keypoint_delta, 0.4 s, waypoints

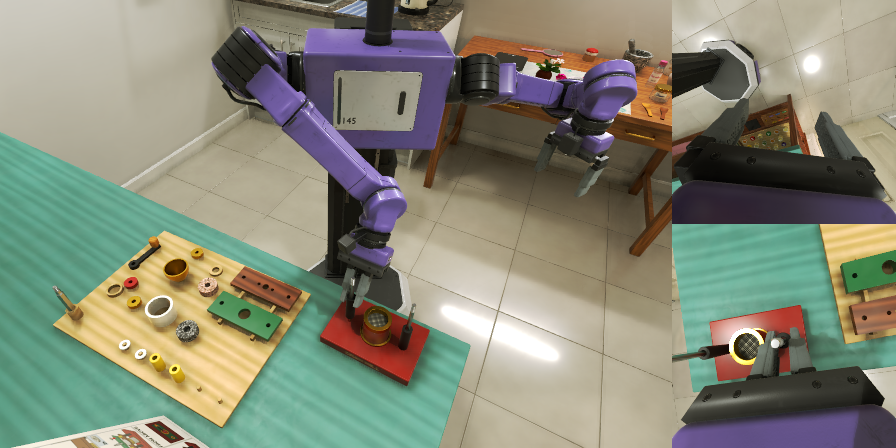R 46 644 459, -25 86 -44, -88 0 48, 19. L 510 502 685, 0 100 0, 50 0 -87, 94. Base. Camera 1553, 1 69 72, 100 -2 0

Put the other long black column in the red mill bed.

R500521500510499495490499505 L500500500 B500500500
